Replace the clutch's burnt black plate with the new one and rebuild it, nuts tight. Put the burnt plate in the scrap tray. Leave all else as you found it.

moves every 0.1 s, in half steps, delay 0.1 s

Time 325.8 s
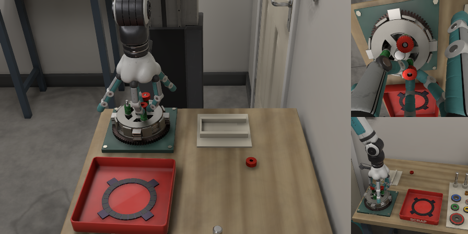C537 R470654472500600500524500403021t500483646i598468641m511515646r490516646l401468640e472504525

R496498501500606500500
R496498501500606500500
R497498503500604500500
R497498503500604500500
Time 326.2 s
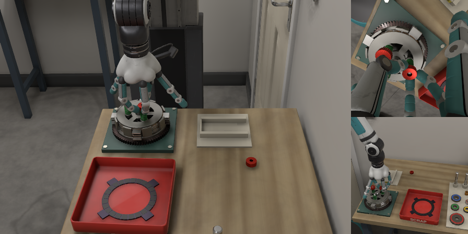C537 R470654472500600500456500410020t500482646i598468641m511514646r490516646l401468640e472504525

R497498503500604500500
R497498503500604500500
R496498504500604500500
R496498504500604500500
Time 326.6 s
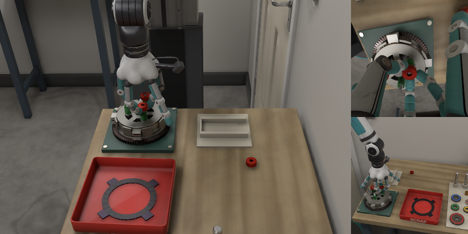C537 R470654472500600500402500478020t500482646i598468641m511514646r490515646l401467640e472504525

R497498503500604500500
R497498503500604500500
R497498503500604500500
R497498503500604500500
